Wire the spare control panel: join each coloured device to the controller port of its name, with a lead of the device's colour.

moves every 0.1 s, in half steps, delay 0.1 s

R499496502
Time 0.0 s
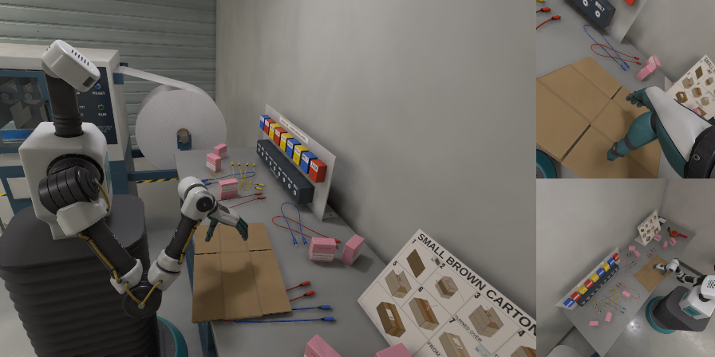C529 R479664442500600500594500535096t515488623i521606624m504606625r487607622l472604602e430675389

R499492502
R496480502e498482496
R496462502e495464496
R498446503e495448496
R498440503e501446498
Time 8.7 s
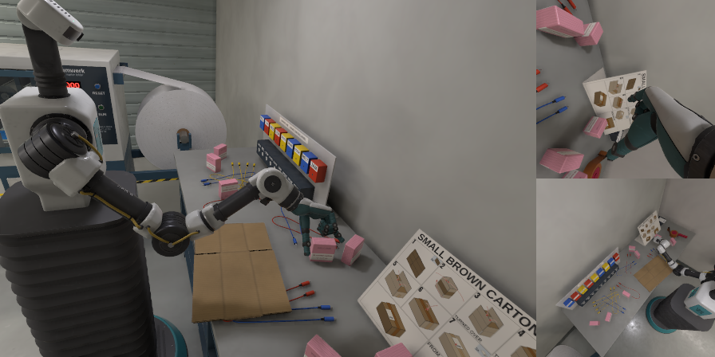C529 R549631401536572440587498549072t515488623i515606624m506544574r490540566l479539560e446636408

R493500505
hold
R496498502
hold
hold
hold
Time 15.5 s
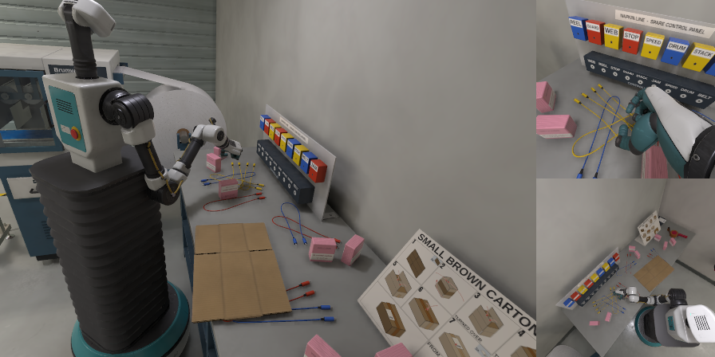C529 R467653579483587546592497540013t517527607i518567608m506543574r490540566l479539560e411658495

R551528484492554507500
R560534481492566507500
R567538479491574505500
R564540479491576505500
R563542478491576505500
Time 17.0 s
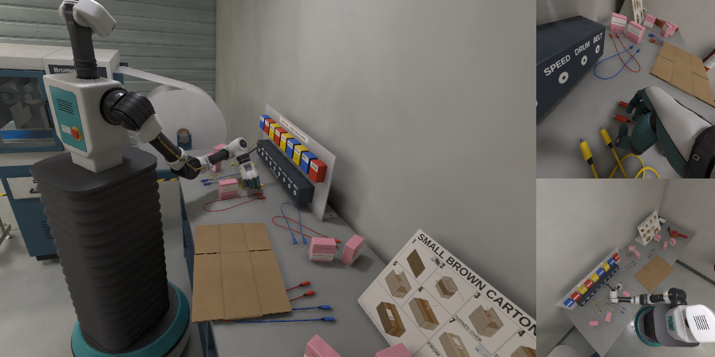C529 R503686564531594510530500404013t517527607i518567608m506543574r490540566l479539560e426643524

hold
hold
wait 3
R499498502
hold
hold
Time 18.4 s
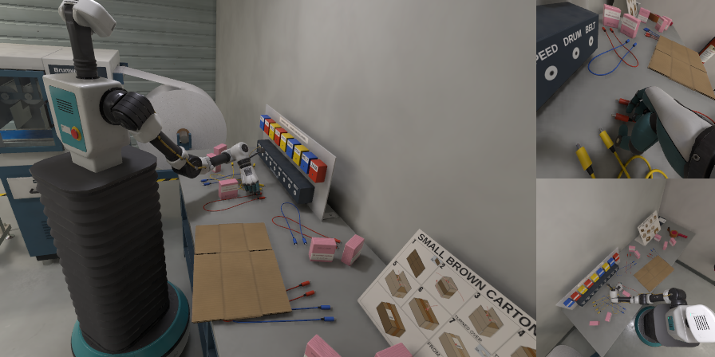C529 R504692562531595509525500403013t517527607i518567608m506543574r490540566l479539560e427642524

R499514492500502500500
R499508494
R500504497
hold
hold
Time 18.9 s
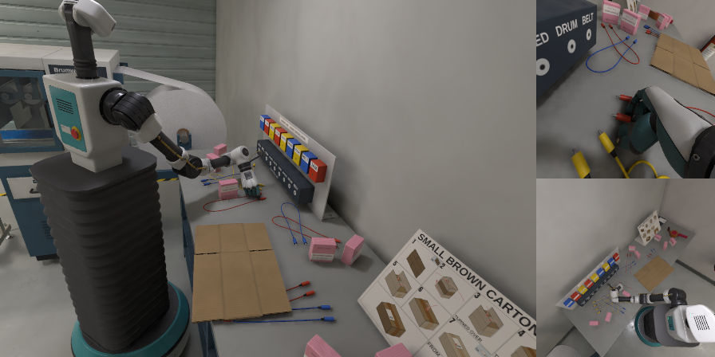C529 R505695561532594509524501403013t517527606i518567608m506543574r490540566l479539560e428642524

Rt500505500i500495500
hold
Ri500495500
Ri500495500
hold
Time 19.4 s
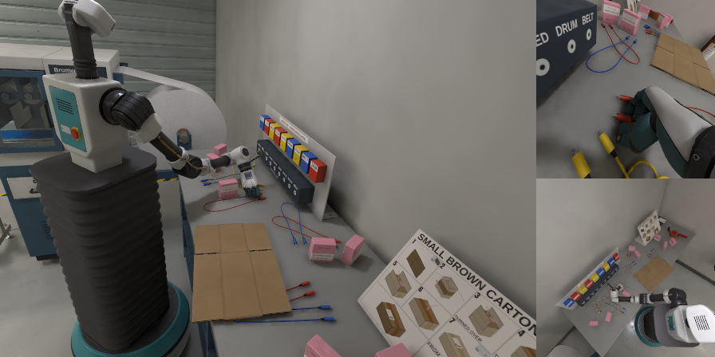C529 R505695561532594509524501403007t517531606i518562608m506543574r490540566l479539560e428642524

Rt500502500i500495500
Rt500503500i501495500
hold
Rt501509496i502491495m500500498r500500499l500500499
Rt503519488i504483487m500500497r500500497l500500497
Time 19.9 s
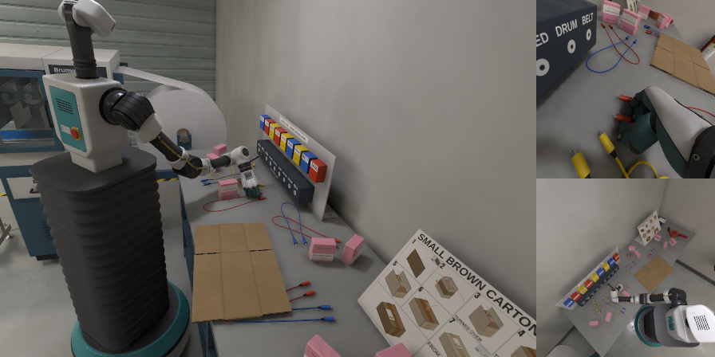C529 R505695560532594509524501403002t518533606i519557608m506543574r490540566l479539560e428642524

Rt504527481i506477480m500500497l501500497
Ri505477482m500500497r500500497
Rt502524485i505478485m500500497r500500497l501501498
Rt503526482i506476482m500500497l501500498
Rm500500497r500500497l500500498
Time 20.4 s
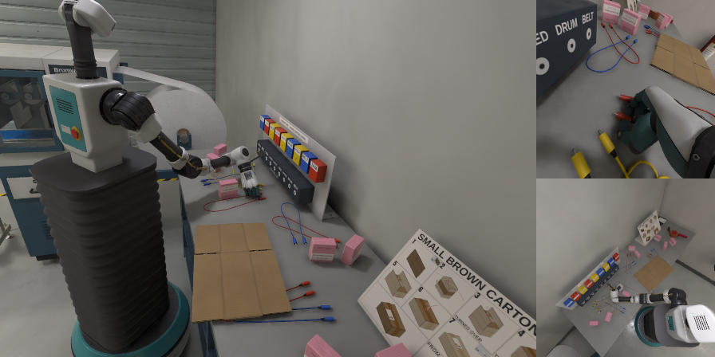C529 R505696561532595508524501403000t519536605i519556607m506544570r490540562l479540556e428642524

Ri506475481m500500497r500500497l500500498
Rl501498500
hold
Rm500500499
Rl501500500
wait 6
R501478496494488495500
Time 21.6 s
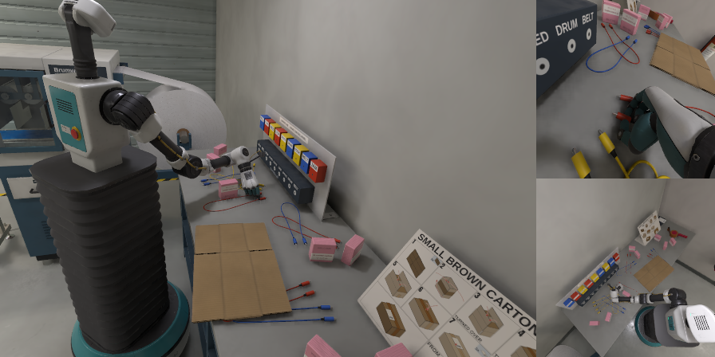C529 R505695561532595508524501403000t519536605i519557607m506544565r490540559l480538554e428642524

R504452495487478487500
R493418492484474482500
R479398488482474481500
R466388481483480479500
R462388478488484480500
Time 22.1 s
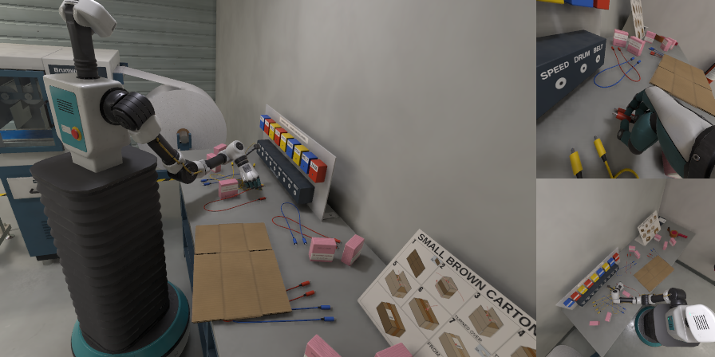C529 R504682559540592505540487409000t519536606i519557607m506544565r490540559l480538554e423647519

R461388475489488481500
R463390473490490484500
R467388474490492484500
R470386474491492483500
R474384477491494483500
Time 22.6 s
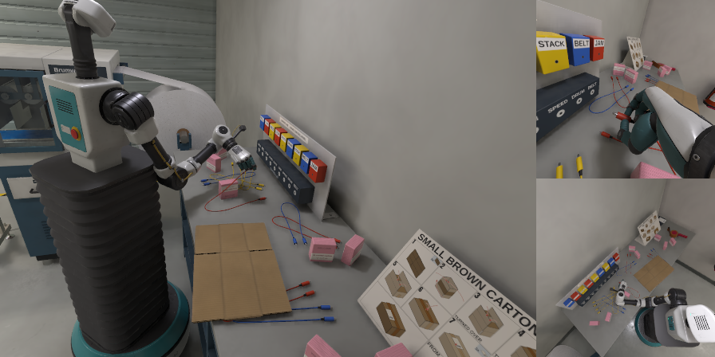C529 R496654552553585501547472416000t519536606i519557607m506544565r490540559l480538554e415652515

R480384480491494485500
R486382482490496487500
R491384483491496488500
R494382485493498487500
R495384486493498489500
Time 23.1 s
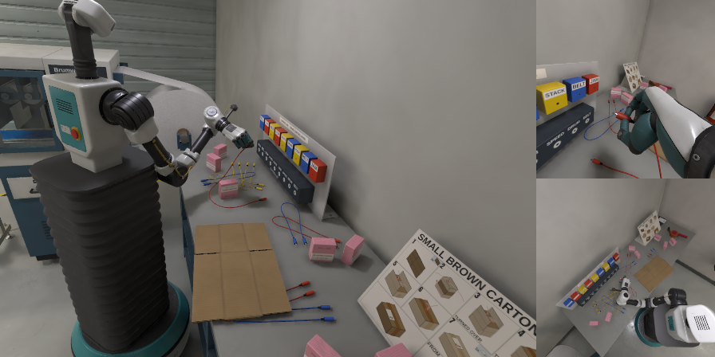C529 R492624547563578498547460421000t519536606i519557607m506544565r490540559l480538554e415650520

R499382489493498489500
R501382488493498489500
R505382491493500489500
R508382493493500489500
R509382495493500489500
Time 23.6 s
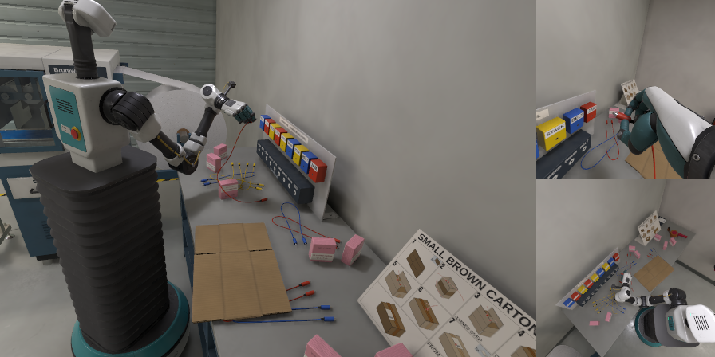C529 R493595544570572494544451424000t519536606i519557607m506544565r490540559l480538554e424640531

R512384494492500491500
R513380493492500491500
R512382491493500492500
R511384489493500492500
R513384487492500491500
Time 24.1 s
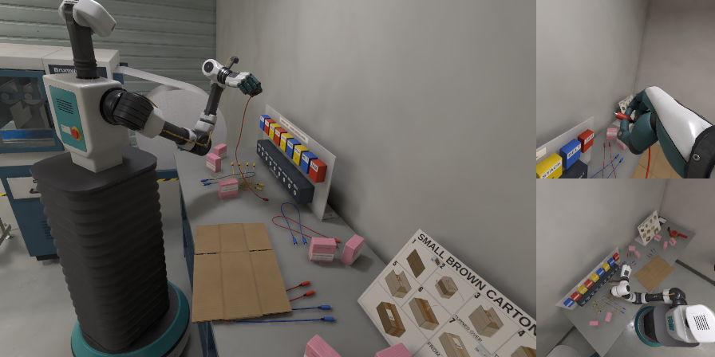C529 R497565542574566490540444428000t519536606i519557607m506544565r490540559l480538554e435621542

R511384483493500489500
R507384478493500489500
R505388468492502491500
R504388460491502493500
R501394447490504490500
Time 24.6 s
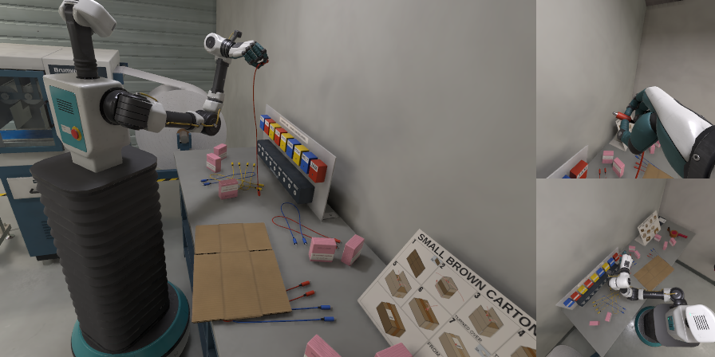C529 R501536537579560485535436432000t519536606i519557607m506544565r490540559l480538554e444600547

R499404433489504489500
R500430416486506489500
R499454400485508490500
R500482390483510489500
R502502387481510488500
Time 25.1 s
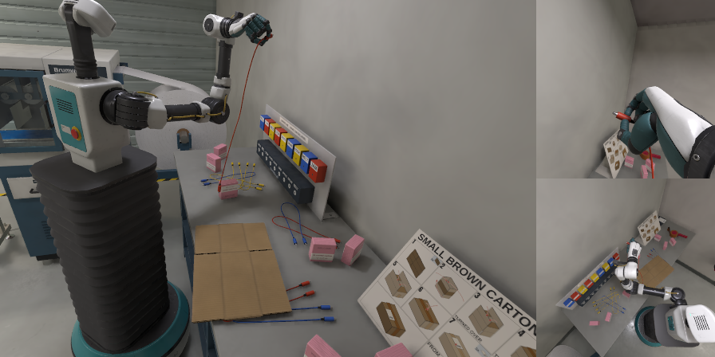C529 R502516519582551475527426438000t519536606i519557607m506544565r490540559l480538554e453588543

R505518397483512489500
R504522404485512493500
R502522423487510495500
R496514441489508494500
R493506467
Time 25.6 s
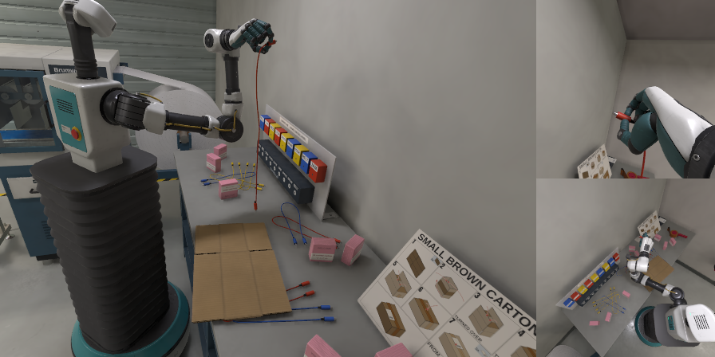C529 R504520493583540461516416447000t519536606i519557607m506544565r490540559l480538554e470598517

hold
R495496503499500502500
hold
hold
hold
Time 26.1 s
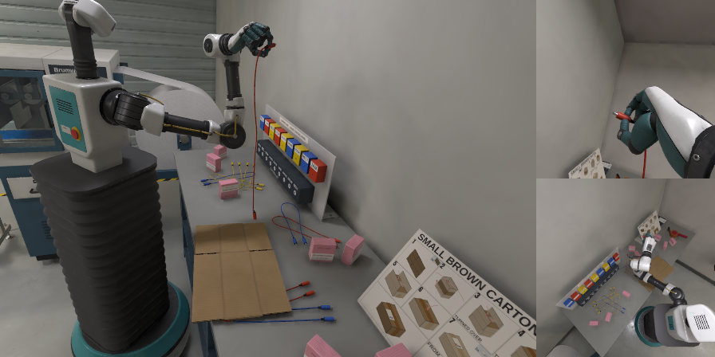C529 R504521489582538458514415449000t519536606i519557607m506544565r490540559l480538554e472599509

B496495500
B489489499
B484483499
B482481499
B486485499
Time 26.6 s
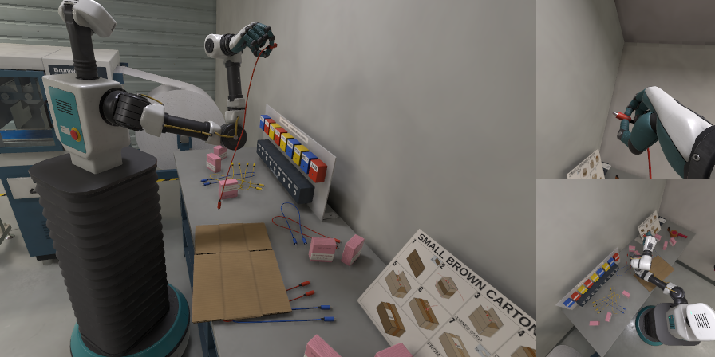C529 R505521484582538458514415450000t519536606i519557607m506544565r490540559l480538554e475599502

B493492499
hold
hold
hold
hold
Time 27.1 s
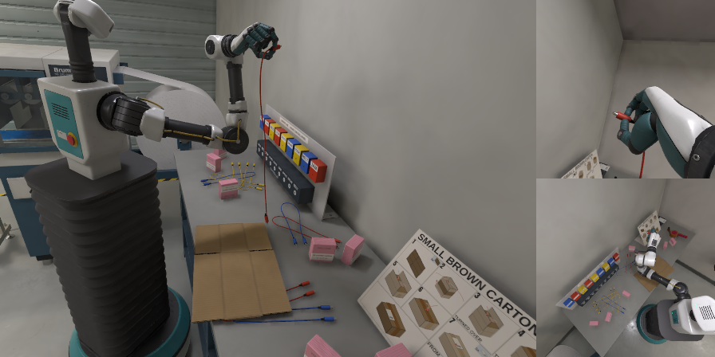C529 R507521478582538458514415449000t519536606i519557607m506544565r490540559l480538554e475599500

hold
hold
hold
hold
hold
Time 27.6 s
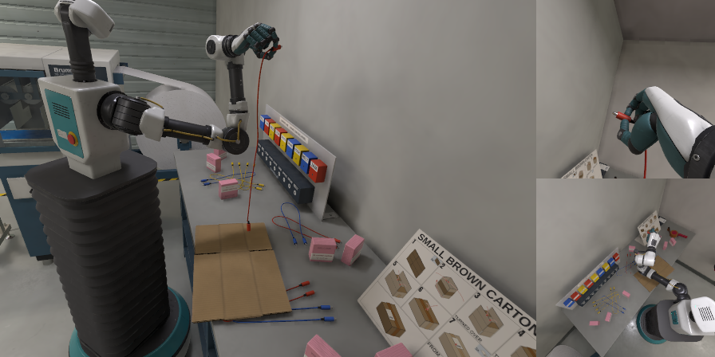C529 R508521476582538458514415449000t519536606i519557607m506544565r490540559l480538554e476599498

hold
hold
R504524498
R509552502498502499500
R516580512
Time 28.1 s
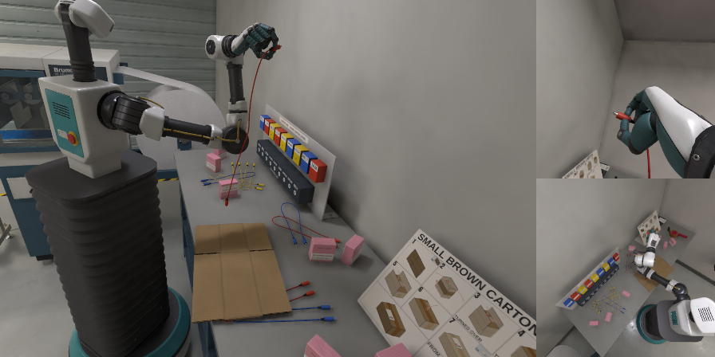C529 R508523478582538458513415449000t519536606i519557607m506544565r490540559l480538554e476601496

R519594525
R526600538503498502500
R533594546505496504500
R541590552509494505500
R546586554513492505500
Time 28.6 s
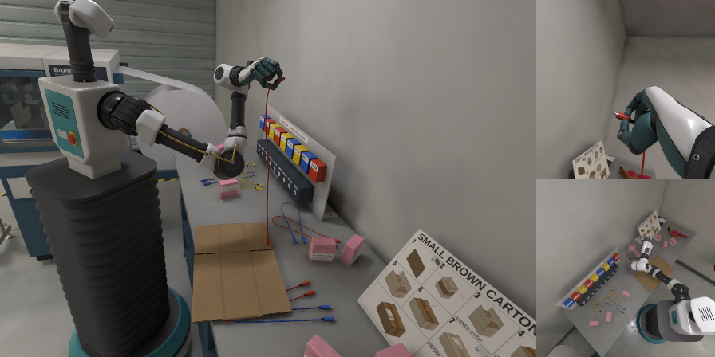C529 R515546484582538458514415449000t519536606i519557607m506544565r490540559l480538554e474616476

R550584557517492508500
R548580558518492509500
R541578565523490510500
R531578570524490511500
R520576574524492511500
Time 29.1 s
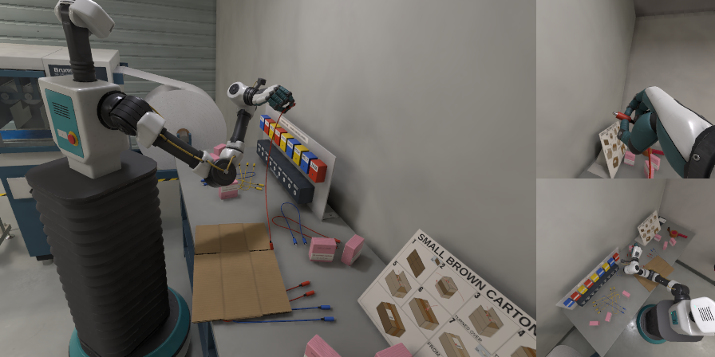C529 R527569499582549470523425438000t519536606i519557607m506544565r490540559l480538554e466627483

R511574577525494510500
R500576578527494511500
R491574577526494513500
R479576575526494513500
R469576572527494514500
